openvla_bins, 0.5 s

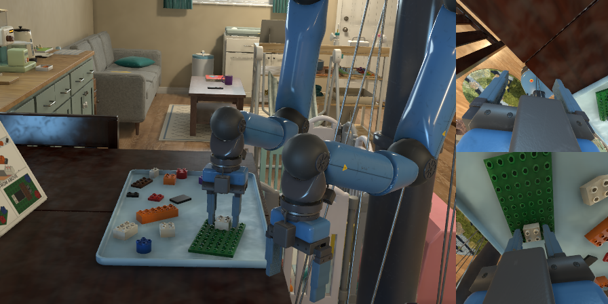R -10 152 1260, -4 96 29, -98 -10 17, 44. L 115 220 955, -4 95 29, -64 -25 73, 94. Base. Camera 547, 4 -96 -29

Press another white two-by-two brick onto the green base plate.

126 116 124 128 126 127 121 128 128 128 128 128 128 255 128 128 128
